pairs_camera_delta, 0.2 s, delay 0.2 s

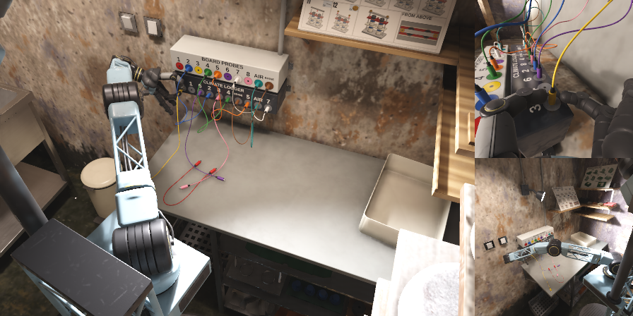R -244 -293 1686, 92 33 21, -36 53 76, 21, tips 0 -23 158, 30 124 157, 0 21 160, -30 125 157. Base. Camera 1239, -2 -70 -72

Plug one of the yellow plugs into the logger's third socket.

position x=-5 y=+8 z=-8 rotation rx=+2.2 ry=-2.9 rz=-3.8 grip=-1 thumb thumb_x=+0 thumb_y=+0 thumb_z=+0 index index_x=+0 index_y=+0 index_z=+0 middle middle_x=+0 middle_y=+0 middle_z=+0 ring ring_x=+0 ring_y=+0 ring_z=+0 | base forward=+0 left=+0 turn_left=+0.0
